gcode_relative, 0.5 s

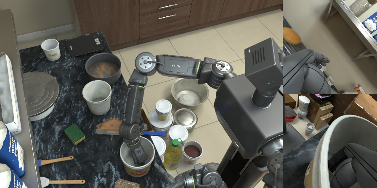R 445 -139 41, -5 -23 -97, -16 96 -22, 25, tips 13 9 105, 18 48 107, 3 46 107, -11 42 103, -23 41 92. L 500 74 346, 65 -76 1, -75 -64 13, 81, tips 13 10 103, 18 -89 104, 3 -89 105, -11 -90 102, -24 -88 86. Camera 661 390 1255, -23 -57 -79, -93 36 1

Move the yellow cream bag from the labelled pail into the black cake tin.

T1 G91 G1 X7.5 Y1.4 Z87.9 A0.1 B-0.1 C0.5 S5.9
T1 M100 (thumb) 1.0 17.1 -3.6
T1 M100 (index) -0.9 -7.7 -2.9
T1 M100 (middle) 0.2 -3.4 -2.4
